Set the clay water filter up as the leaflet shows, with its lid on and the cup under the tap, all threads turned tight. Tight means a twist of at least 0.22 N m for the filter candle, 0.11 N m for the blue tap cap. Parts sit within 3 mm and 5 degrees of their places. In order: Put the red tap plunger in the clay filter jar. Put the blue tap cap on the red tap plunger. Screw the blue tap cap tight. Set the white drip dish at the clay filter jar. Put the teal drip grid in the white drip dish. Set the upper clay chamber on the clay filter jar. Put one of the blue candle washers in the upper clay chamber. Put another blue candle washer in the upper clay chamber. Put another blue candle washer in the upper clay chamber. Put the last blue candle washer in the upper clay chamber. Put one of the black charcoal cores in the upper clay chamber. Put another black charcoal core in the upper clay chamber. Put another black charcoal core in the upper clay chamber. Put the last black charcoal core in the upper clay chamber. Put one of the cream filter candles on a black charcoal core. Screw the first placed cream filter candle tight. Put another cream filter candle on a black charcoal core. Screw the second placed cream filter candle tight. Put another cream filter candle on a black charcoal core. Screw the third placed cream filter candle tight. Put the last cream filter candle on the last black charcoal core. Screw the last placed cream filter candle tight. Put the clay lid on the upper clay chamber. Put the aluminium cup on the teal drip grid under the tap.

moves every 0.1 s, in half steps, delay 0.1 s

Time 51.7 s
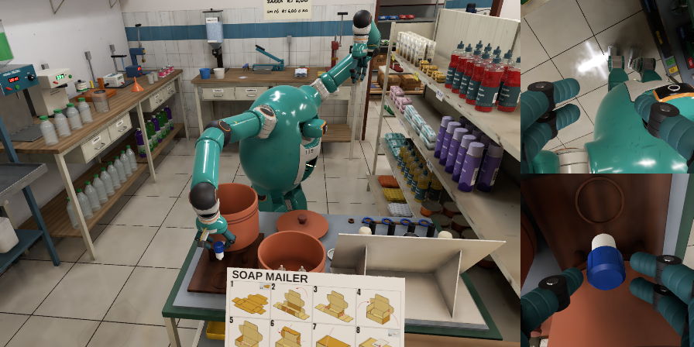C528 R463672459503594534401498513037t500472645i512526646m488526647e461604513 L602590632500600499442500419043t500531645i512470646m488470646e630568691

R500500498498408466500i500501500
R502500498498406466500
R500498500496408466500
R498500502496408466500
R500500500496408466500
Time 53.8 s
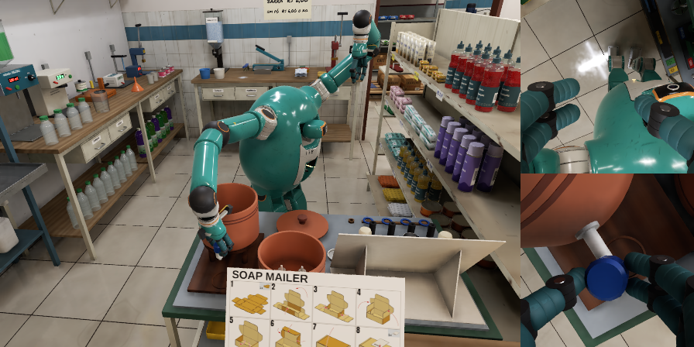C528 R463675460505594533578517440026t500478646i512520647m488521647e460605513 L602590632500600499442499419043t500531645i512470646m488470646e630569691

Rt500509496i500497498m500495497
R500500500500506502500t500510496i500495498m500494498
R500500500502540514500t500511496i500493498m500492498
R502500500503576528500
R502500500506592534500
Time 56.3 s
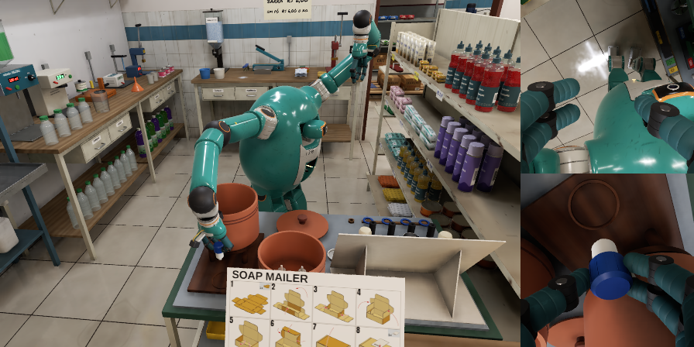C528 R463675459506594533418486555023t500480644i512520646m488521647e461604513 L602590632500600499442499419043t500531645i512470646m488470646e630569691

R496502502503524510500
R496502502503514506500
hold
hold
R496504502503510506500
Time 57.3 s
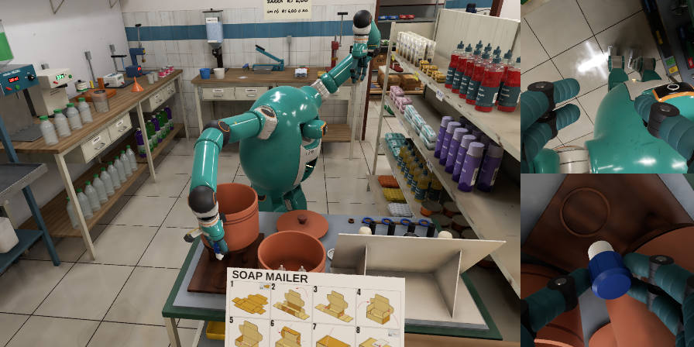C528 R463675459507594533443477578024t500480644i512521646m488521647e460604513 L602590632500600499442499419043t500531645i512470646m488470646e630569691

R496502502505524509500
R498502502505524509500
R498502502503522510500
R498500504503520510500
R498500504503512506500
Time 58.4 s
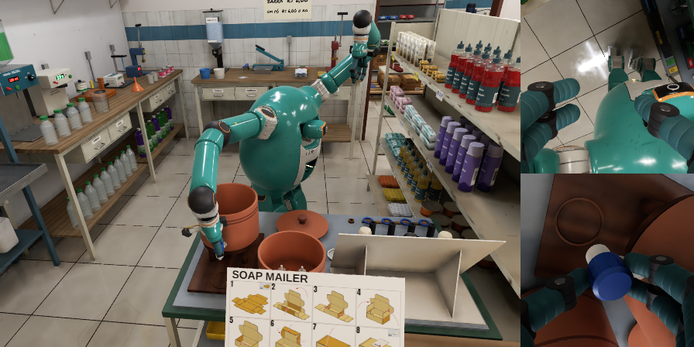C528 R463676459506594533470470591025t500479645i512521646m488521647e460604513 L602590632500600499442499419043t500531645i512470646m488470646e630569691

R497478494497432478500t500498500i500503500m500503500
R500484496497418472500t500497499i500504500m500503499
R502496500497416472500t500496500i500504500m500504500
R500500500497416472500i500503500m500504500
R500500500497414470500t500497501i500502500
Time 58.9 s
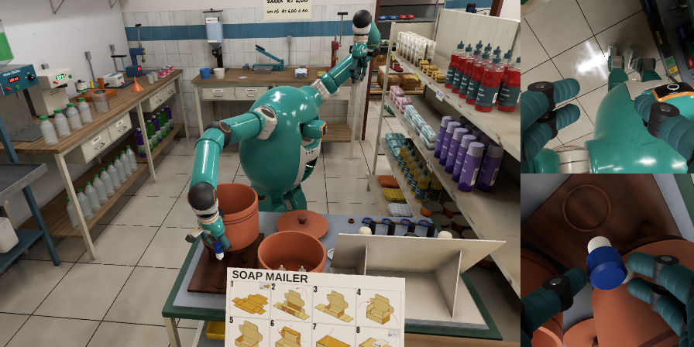C528 R463672459504594534420483558033t500475645i512525646m488525647e461605513 L602590632500600499442499419043t500531645i512470646m488470646e630569691

R500508504497416470500
R501514506497416472500i500501500
R501516506497416470500
R501514506497422472500
R498508504498452482500
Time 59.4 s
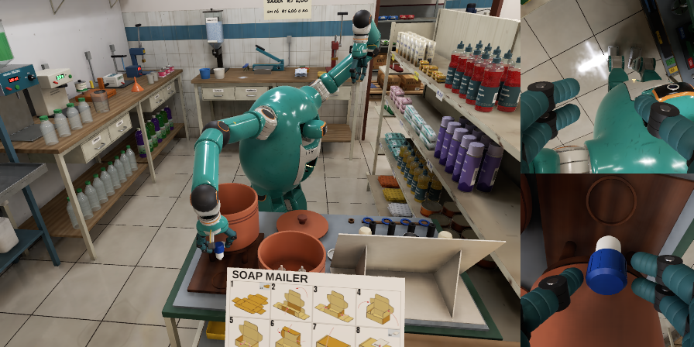C528 R463674459503594534402510482038t500472646i512527646m488527647e460604513 L602590632500600499442499419043t500531645i512470646m488470646e630569691

hold
R500500500500498500500
hold
hold
Rt500504500i500496500m500495500
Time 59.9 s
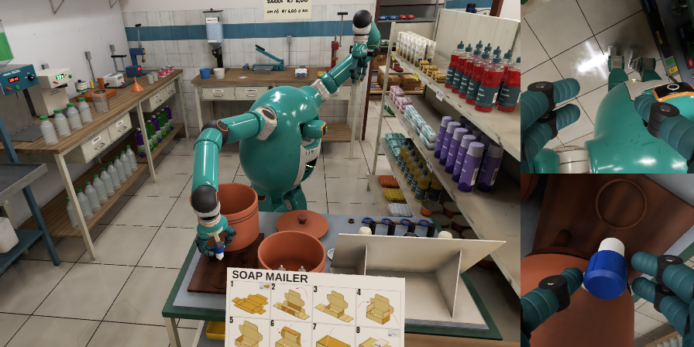C528 R463676460503594533409517461038t500472646i512527646m488528647e459604514 L602590632500600499442499419043t500531645i512470646m488470646e630569691

Rt500512500i500488500m500487500
hold
Rt500503499i500498500m500498499
Rt500505497i500497498m500499498
Rt500510495i500493496m500497497
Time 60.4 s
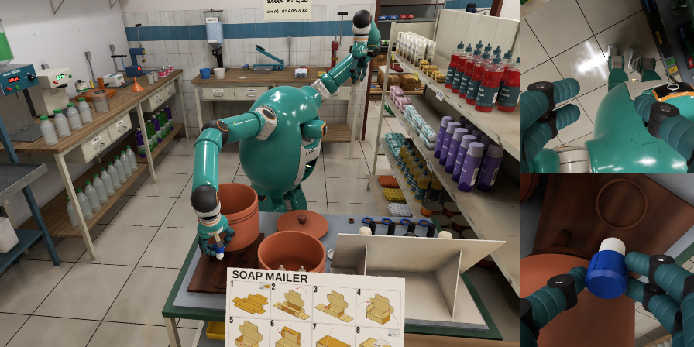C528 R463675460503594533409517461026t500477646i512522647m488519647e459604514 L602590632500600499442499419043t500531645i512470646m488470646e630569691

R500500500500502500500t500510496i500493497
R500500500500512504500t500512497i500491498m500494499
R498500500501522508500t500511497m500495499
R498498498501526508500i500491498
R498500498501526508500
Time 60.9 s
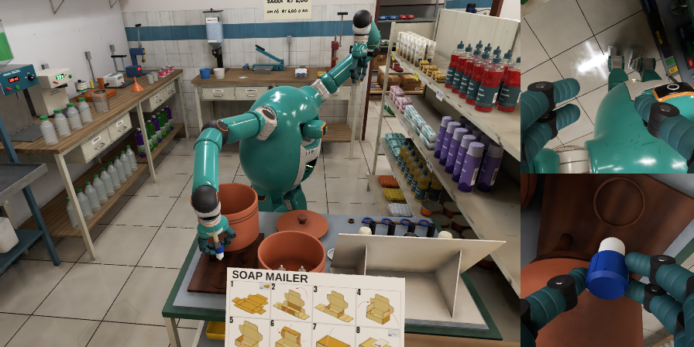C528 R463676460503594533405513472024t500478645i512521646m488518646e459604514 L602590632500600499442499419043t500531645i512470646m488470646e630569691

R498500500501516506500
hold
hold
R498500498500510504500
R498500498501522508500
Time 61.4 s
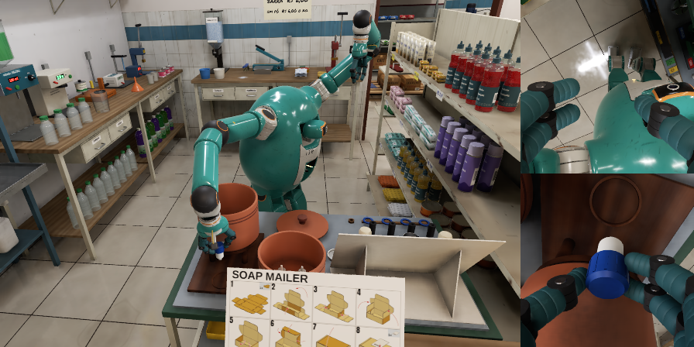C528 R463676460503594534402510482024t500478645i512521646m488518646e459604514 L602590632500600499442499419043t500531645i512470646m488470646e630569691

R498500500501526510500
R498500500499526510500
R498500498499526510500
R498500498501526510500
R496500500501526510500
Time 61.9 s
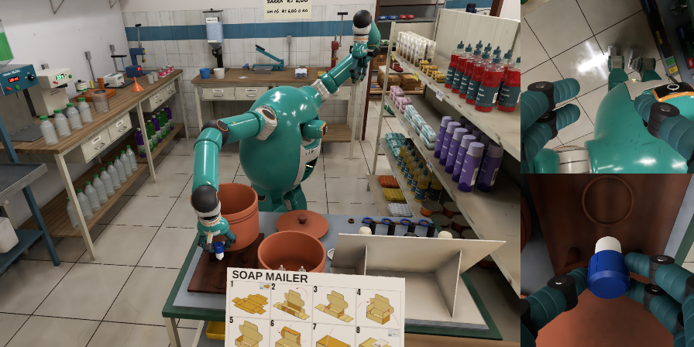C528 R463675460504594533400502506024t500479645i512521646m488518646e459604514 L602590633500600499442499419043t500531645i512470646m488470646e630569691

R496500500501526510500
R496502500501526510500
R496502500501526510500
R496500500501526510500
R496500500501526512500
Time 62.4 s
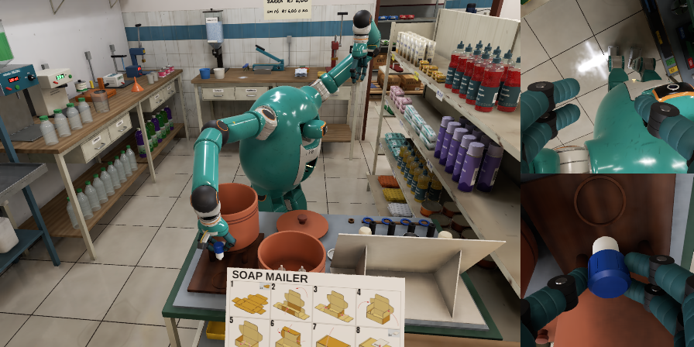C528 R463675460504594533405494530023t500479645i512521646m488518646e459604514 L602590632500600499442499419043t500531645i512470646m488470646e630569691

R496502500501526512500
R496502500501526510500
R494502501501526510500
R494502501503526512500
R494502501503526512500
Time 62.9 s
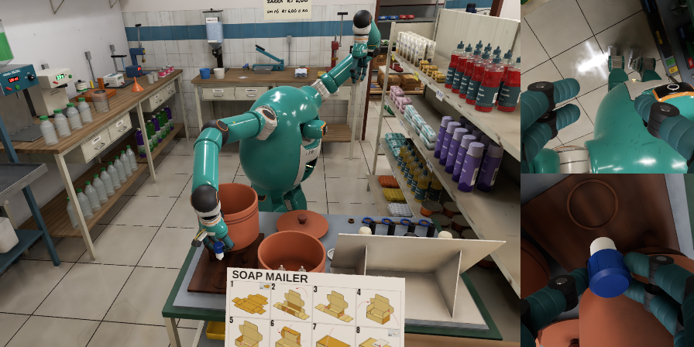C528 R464675460504594533416486552023t500479645i512521646m488519646e459604514 L603590632500600499442499419043t500531645i512470646m488470646e630569691

R494502501501526512500
R494502503501526510500
R494502503501526510500
R494502503503524512500
R494502503503524512500t500509497i500491496m500494498
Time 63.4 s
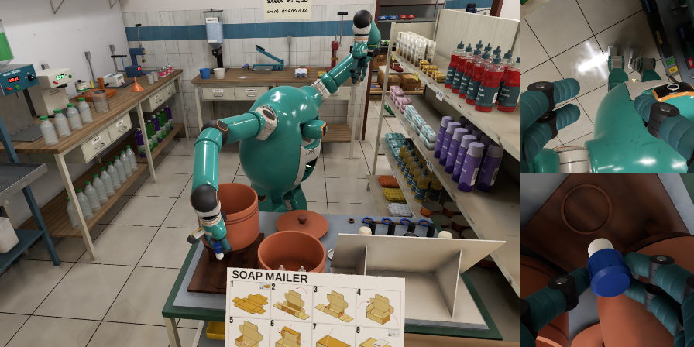C528 R464675460504594533432479571023t500480645i512521647m488519647e459604514 L603590632500600499442499419043t500531645i512470646m488470646e630569691

R492504503503526512500
R492504503503526512500
R492502503503526512500
R492502503503524512500
R493502505503516508500
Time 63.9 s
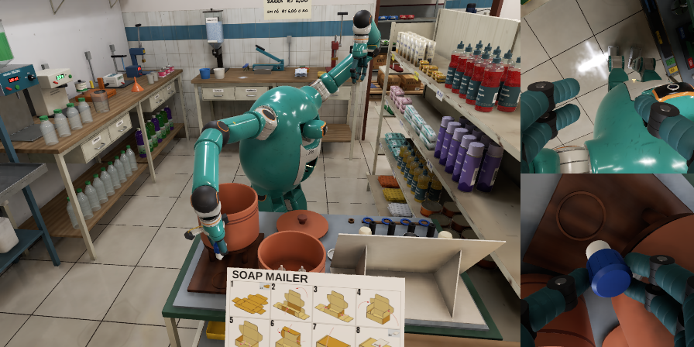C528 R464675460504594533453473584024t500479644i512521646m488519647e459604514 L603590632500600499442499419043t500531645i512470646m488470646e630569691

hold
hold
R493502505503512506500
R493502505503520510500
R493502505503514508500
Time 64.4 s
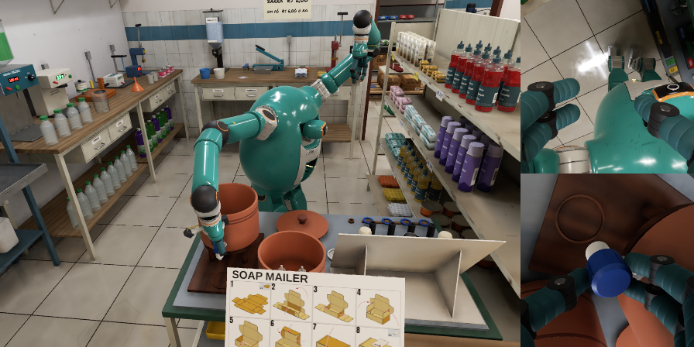C528 R464675459504594533463471588024t500479644i512521646m488519647e459604514 L603590632500600499442499419043t500531645i512470646m488470646e630569691

R495502505502506504500
hold
hold
R493500505t500504499i500495498m500497499
R492496503504494500500t500501500i500501500m500499500
R494486499503464490500t500499500i500502500m500502500
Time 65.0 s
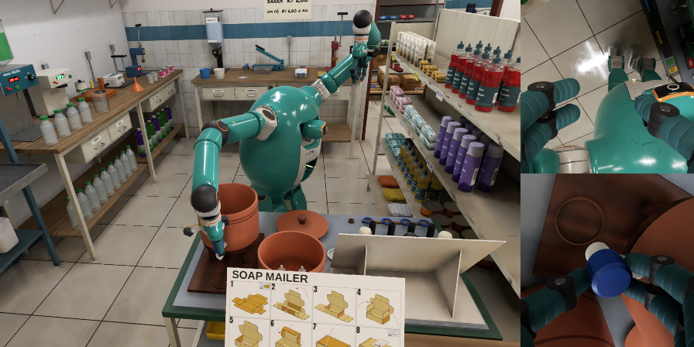C528 R464675459504594532468471590024t500479644i512521646m488519647e459604514 L603590632500600499442499419043t500531645i512470646m488470646e630569691

R493480495500432480500t500498500i500503500m500503500
R496486496499418474500t500497500i500504500m500504500
R500496500499416472500t500497500i500504500m500504500
R502500500499418470500
R502502500499418470500
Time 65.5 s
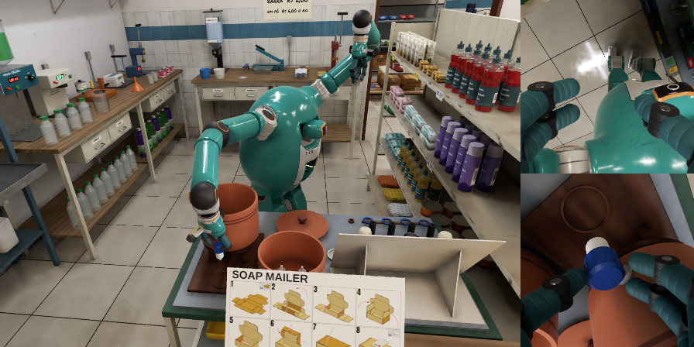C528 R462672459502594534419482556033t500475645i512525646m488524647e460605513 L602590632500600499441499419043t500531645i512470646m488470646e630569691

R500508502497416472500t500499500m500503500
R500512504497416470500t500499500
R501514506499418470500t500498500
R499516506499424472500i500501500
R500510504498454482500
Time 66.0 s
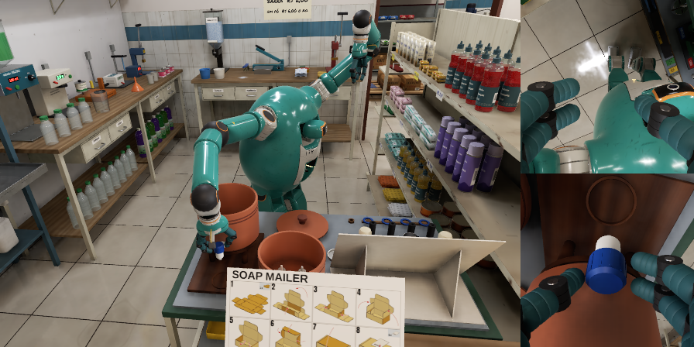C528 R463675460502594533403510480037t500473645i512527646m488527647e459605514 L602590632500600499442499419043t500531645i512470646m488470646e630569691

R500502502499484494500
hold
R500500500500500500500
Rt500503500i500496500m500495499
Rt500511500i500488500m500488499
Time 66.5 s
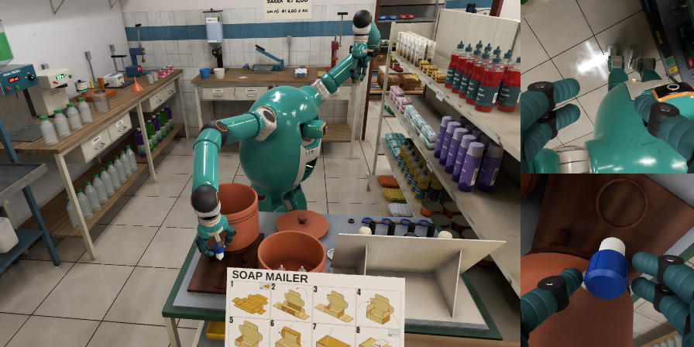C528 R463676460503594533410517460039t500472645i512528646m488527647e458605514 L602590632500600499442499419043t500531645i512470646m488470646e630569691

hold
Rt500501500i500499500m500499500
Rt500502498i500498498m500500499
Rt500507497i500494497m500498498
R500500500500502500500t500510497m500495498
R500500500500512504500t500509497i500493498
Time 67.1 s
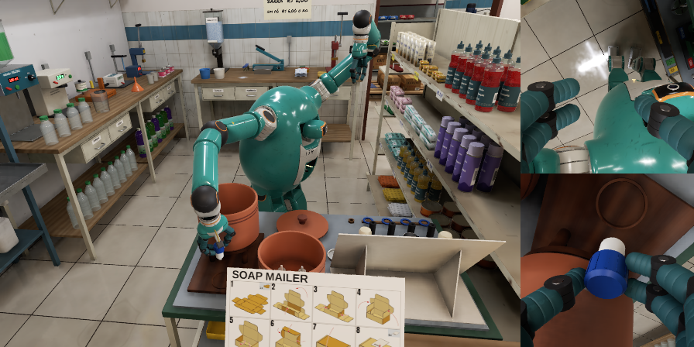C528 R463676460503594533410517460026t500477645i512522646m488519646e458605514 L602590632500600499442499419043t500531645i512470646m488470646e630569691

R500500500501522508500t500509497i500492498m500495499
R500500498499526510500t500506499i500494499m500498500
R500500498499524508500
R498500498500516504500m500497500
Rt500507498i500493498m500496499
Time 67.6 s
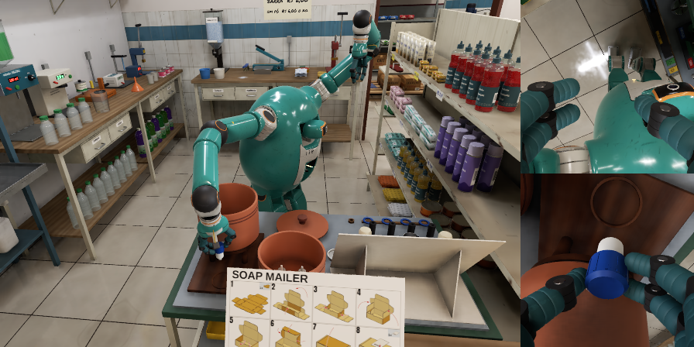C528 R463676460503594533403511477025t500478645i512522646m488518646e458604514 L602590633500600499442499419043t500531645i512470646m488470646e630569691

Rt500509497i500492498m500495498
R500500500500500502500
Rt500511496i500491497m500494498
Rt500509498i500492498m500495499
Rt500507498i500493498m500496499
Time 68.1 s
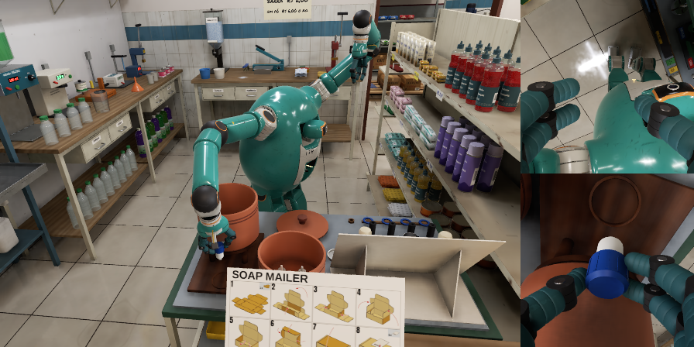C528 R463676460503594533403510480024t500479645i512521646m488517646e458604514 L602590632500600499442499419043t500531645i512470646m488470646e630569691

R498500498500510504500t500508498i500492498m500495499
R498500498501522508500t500507498i500493498m500497499
R498500500501526508500t500508498m500496499
R498502500499526510500t500509497i500492498m500495498
R498502498499526510500t500510497i500491498m500494498
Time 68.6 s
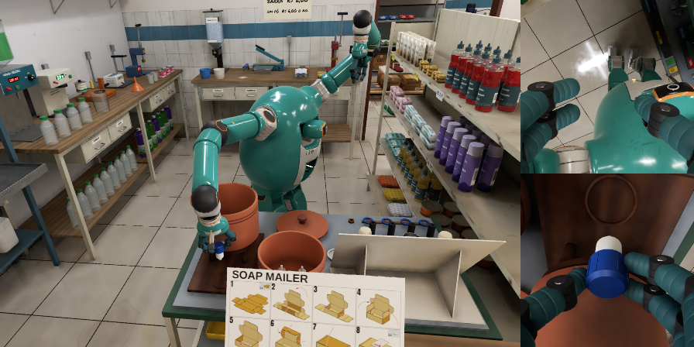C528 R463676460503594533400505495024t500478645i512521647m488517646e458605514 L602590632500600499442499419043t500531645i512470646m488470646e630569691

R498500498501526510500
R498502498501526510500
R498502498501526510500
R498500500501526510500
R496502500501526510500
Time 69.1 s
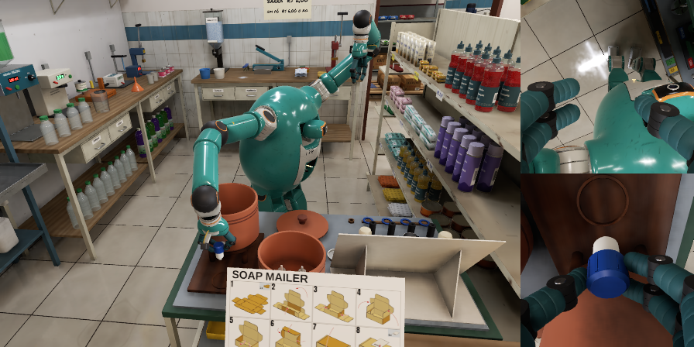C528 R463676460503594533402497519023t500479645i512521647m488517646e458605514 L602590633500600499442499419043t500531645i512470646m488470646e630569691

R496502498501526510500
R496502498501526512500
R496502500501526512500
R496502500501524510500
R496502500501526510500
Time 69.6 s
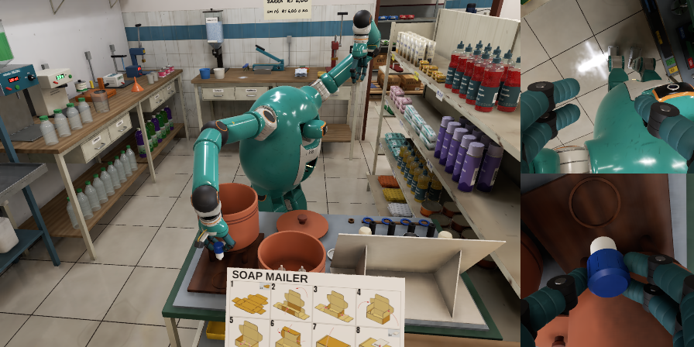C528 R463675460504594533410489542023t500479645i512520647m488518646e458605514 L603590633500600499442499419043t500531645i512470646m488470646e630569691

R494502501501526512500
R494504501501526512500
R494504501501526512500
R494504501501526512500m500492497
R494504501501526512500
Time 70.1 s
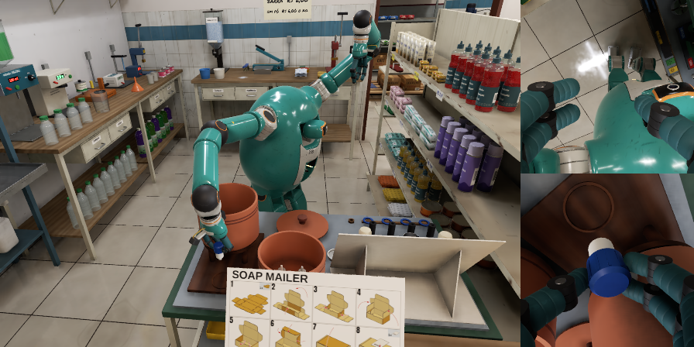C528 R464675460504595532424482562023t500479645i512521647m488518646e458604514 L603590633500600499442499419043t500531645i512470646m488470646e630569691

R494504501503526512500
R494502503503526512500
R494502503501526512500
R494502503501526510500
R494500503503526510500
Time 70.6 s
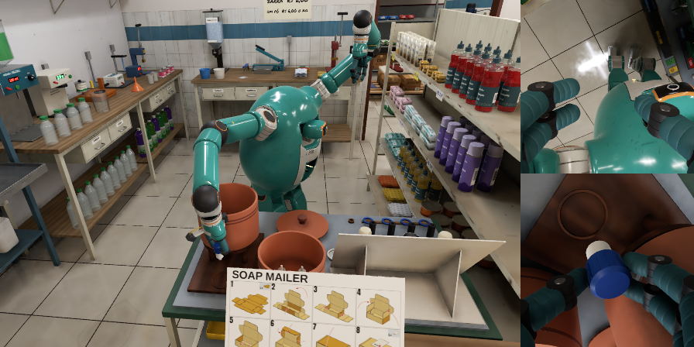C528 R464676460503595532443475579024t500478645i512520647m488518646e458604514 L603590632500600499442499419043t500531645i512470646m488470646e630569691

R494500503503524510500
R494502503503514508500
hold
hold
R494500503502508504500
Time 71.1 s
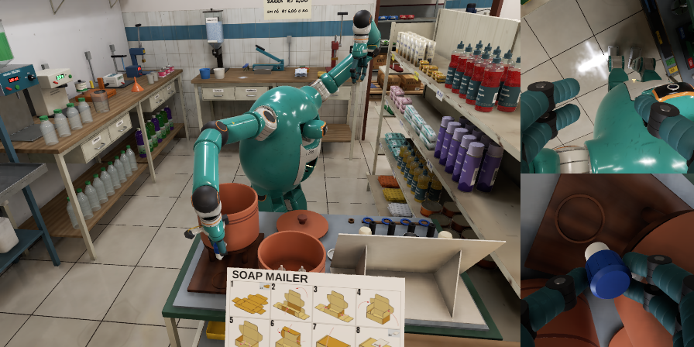C528 R464676460503594533455472585024t500478645i512520647m488518646e458605514 L603590632500600499442499419043t500531645i512470646m488470646e630569691

R494500503503514506500
R494500503501516508500
R494500503501514508500
R495500505502508504500
hold
